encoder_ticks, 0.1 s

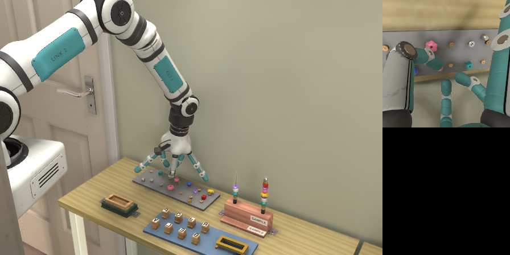R joints 26 60 86 16 40 -57, 588 -207 63, 0 20 -98, 95 30 6, 29, tips 0 -22 132, 108 -35 134, 13 18 132, -13 19 132, -113 -37 129. Torso joints 814. Base. Camera -585 -613 832, 86 25 -44, 28 -96 0
2343,2730,3024,2229,2505,1403,29,0,-22,132,108,-35,134,13,18,132,-13,19,132,-113,-37,129,814,0,0,2048

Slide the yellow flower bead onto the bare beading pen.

2347,2731,3025,2228,2505,1400,29,0,-22,132,112,-36,130,13,18,132,-13,19,132,-113,-37,129,813,0,0,2048
